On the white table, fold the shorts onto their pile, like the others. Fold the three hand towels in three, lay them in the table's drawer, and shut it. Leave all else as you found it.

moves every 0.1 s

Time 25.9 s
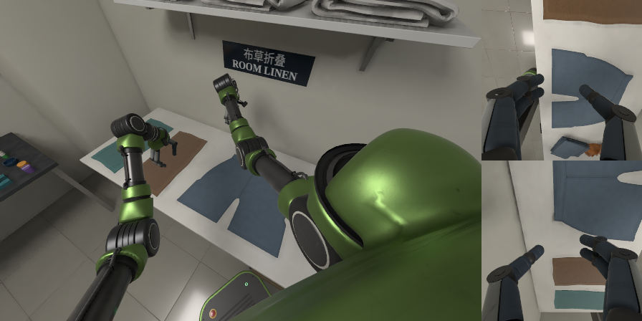C550 R494641442500600500462500408055t500464645i512535647m488536646e516607347 L424641371500600500551500586054t500536645i512465647m488465647e435619278 E465550

R500528498e499526502 L500527498e499527502
R500528498e499526502 L500528498e499527502
R500528498e499526502 L500528498e499527502
R500527498e499526502 L500528498e499527502
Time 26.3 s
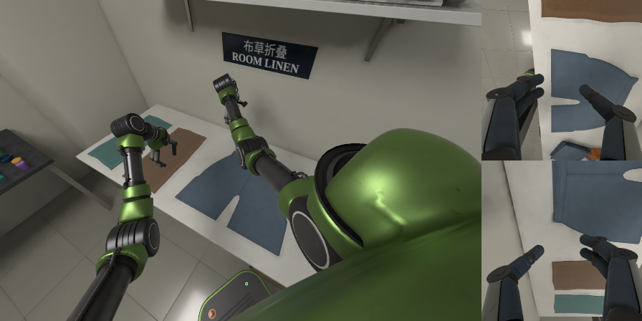C550 R494641442500600500462500408055t500464645i512535647m488536646e516607347 L424641371500600500551500586054t500536645i512465647m488465647e435619278 E465550

R500528497e499527501 L500529498e499527501
R500527497e499526501 L500528498e499527502
R500527498e499526502 L500527498e499526502
R500528498e499526502 L500528498e499527502
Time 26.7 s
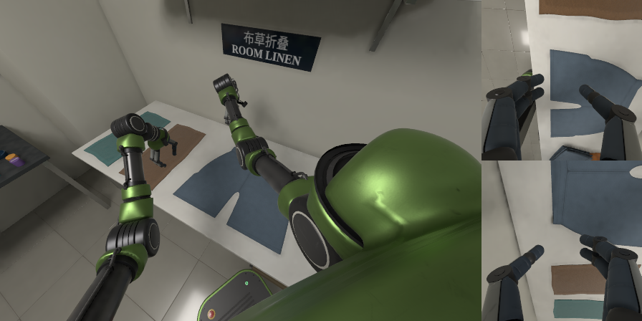C550 R494641442500600500462500408055t500464645i512535647m488536646e516607347 L424641371500600500551500586054t500536645i512465647m488465647e435619278 E465550

R500529498e499526502 L500529498e499528501
R500528498e499526502 L500529499e499527501
R500528498e499526501 L499529499e499527501
R500527498e499525502 L499528499e499526502
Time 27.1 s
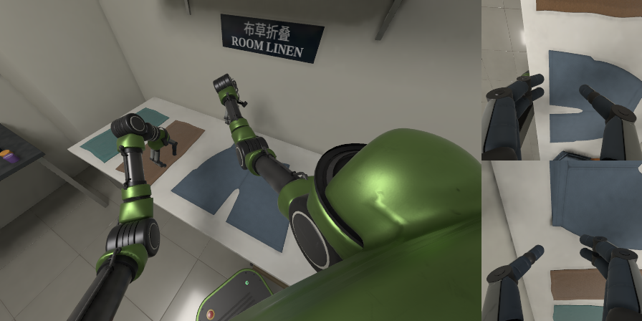C550 R494641442500600500462500408055t500464645i512535647m488536646e516607347 L424641371500600500551500586054t500536645i512465647m488465647e435619278 E465550

R500527498e499525502 L500528498e499527501
R500527498e499525502 L500528498e499527501
R500527498e499525502 L500528498e499527501
R500527498e499525502 L500527498e499526502
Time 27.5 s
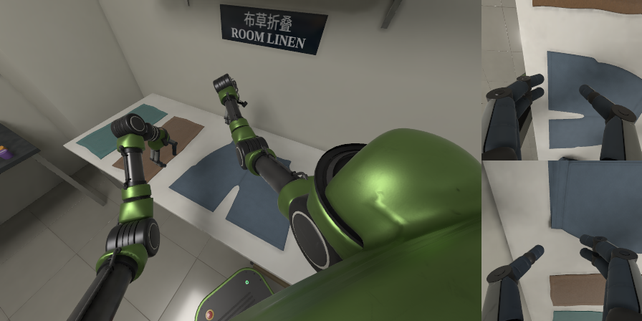C550 R494641442500600500462500408055t500464645i512535647m488536646e516607347 L424641371500600500551500586054t500536645i512465647m488465647e435619278 E465550

R500526498e499525502 L500526498e499526502
R500527498e499526502 L500527498e499526502
R500527498e499526502 L500528498e499527501
R500527498e499526502 L500528499e499527501
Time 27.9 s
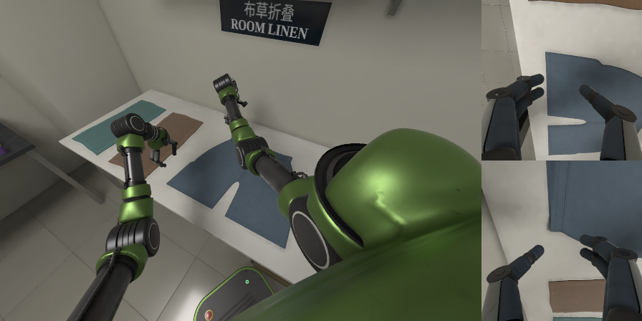C550 R494641442500600500462500408055t500464645i512535647m488536646e516607347 L424641371500600500551500586054t500536645i512465647m488465647e435619278 E465550

R500527498e499526502 L500527499e499527502
R500525499e499525502 L500525499e499526502
R500521499e499524503 L500522498e499525503
R500516499e499519502 L500517498e499520503
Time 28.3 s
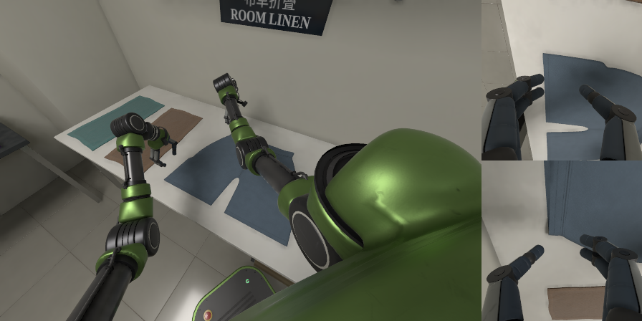C550 R494640442500600500462500408055t500464645i512535647m488536646e516606347 L424640371500600500551500586054t500536645i512465647m488465647e435618278 E465550

R500511498e499512502 L499512498e499513502
hold
hold
hold
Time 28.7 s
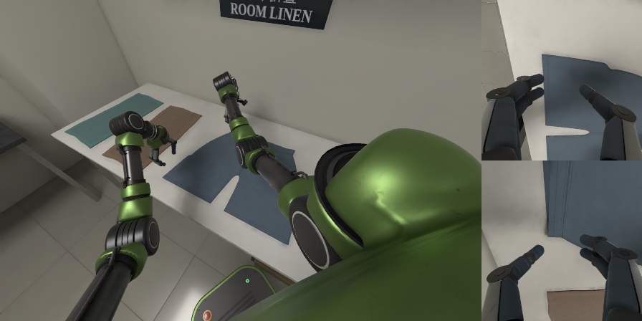C550 R494639442500600500462500408055t500464645i512535647m488536646e516606347 L424639371500600500551500586054t500536645i512465647m488465647e435618279 E465550

hold
R498503498500502500500 L499503499
R496507498500504500500 L499507499
R494513498500507500500 L497513499500499500500
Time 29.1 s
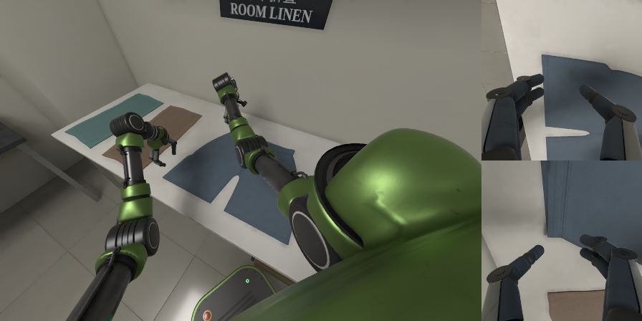C550 R493640442500600500460500409055t500464645i512535647m488536646e515606347 L424640371500600500551500586054t500536645i512465647m488465647e435618278 E465550

R492518497500510500500 L496519499500498500500
R491524497501513500500 L495525499500497500500
R491528497501515500500 L495529499
R492532497501515500500 L496532499501497500500
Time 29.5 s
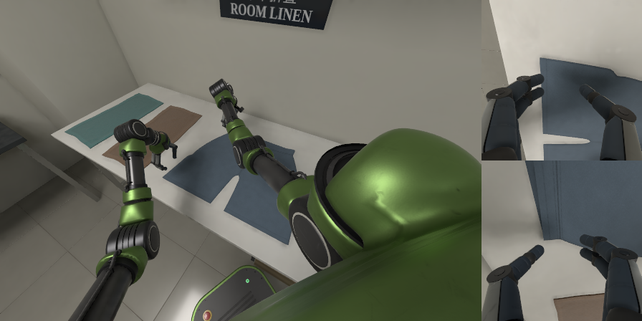C550 R491648442500600500448500415055t500464645i512535647m488536646e513605347 L422648371500600500548500587054t500536645i512465647m488465647e435620277 E465550

R495533497500514500500 L497533499
R497531498500510500500 L499532499
R499528498 L499529498
R499522498 L500523498
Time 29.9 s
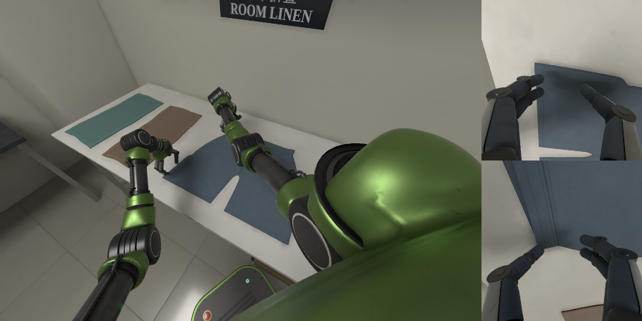C550 R490658442500600500439500421055t500464645i512535647m488536646e512603348 L422658371500600500547500588054t500536645i512465647m488465647e435623274 E465550

R500516498 L500517498
R500509498 L500510498
L500505499500500500500
hold
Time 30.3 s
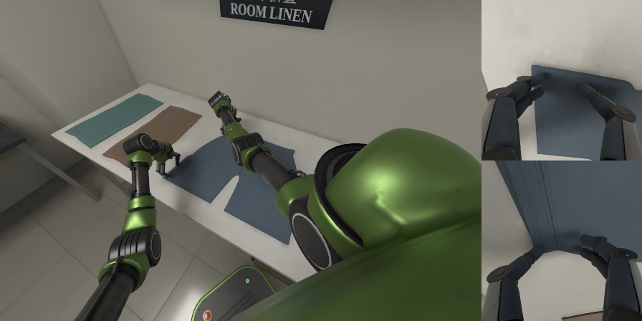C550 R490662442500600500439500421055t500464645i512535647m488536646e512603348 L422662371500600500547500588054t500536645i512465647m488465647e436625273 E465550

hold
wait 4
L500498500
hold
hold
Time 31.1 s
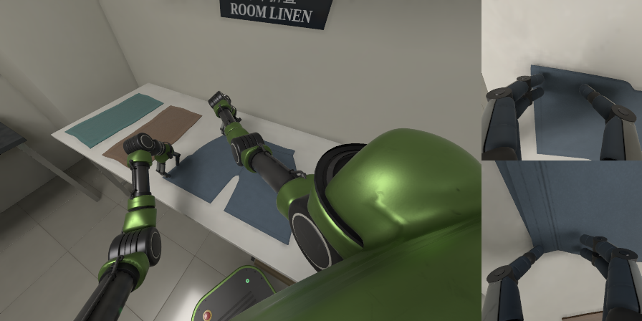C550 R490662442500600500439500421055t500464645i512535647m488536646e512603348 L422662371500600500547500588054t500536645i512465647m488465647e436624274 E465550

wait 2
R500500497 L500500498
R500501497 L500502498
R500502497 L500503498
R500503498 L500504498
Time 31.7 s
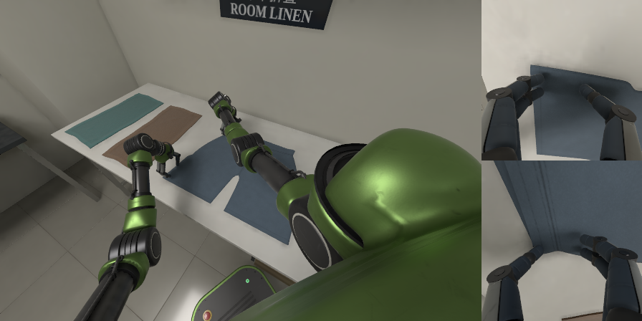C550 R490662442500600500439500421055t500464645i512535647m488536646e512603348 L422662371500600500547500588054t500536645i512465647m488465647e436624274 E465550

R501503498 L500503499
R501503498 L500503499
R501503498 L500503499
R500503498 L500504498
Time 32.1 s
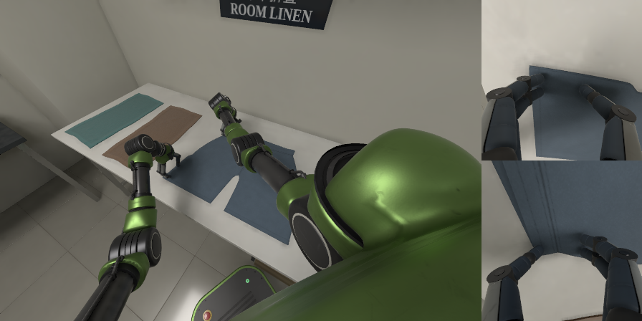C550 R490664442500600500439500421055t500464645i512535647m488536646e512603348 L422663371500600500547500588054t500536645i512465647m488465647e436625273 E465550

R500503498 L500504498
R500503498 L499504498
R500504497 L499503499
R500504497 L499504499
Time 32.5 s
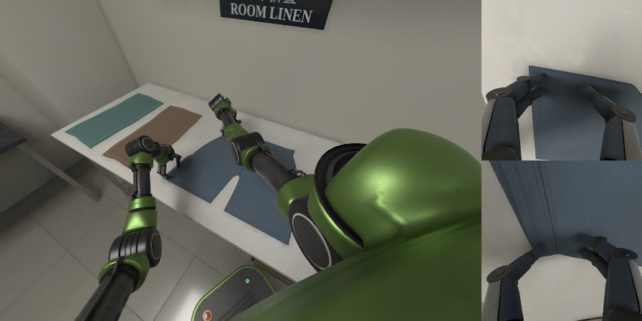C550 R490665442500600500439500421055t500464645i512535647m488536646e512602348 L422665371500600500547500588054t500536645i512465647m488465647e436625273 E465550

Rt500499501 L500504499
L500504499
Rm500500501 Li500499500m500499500
hold
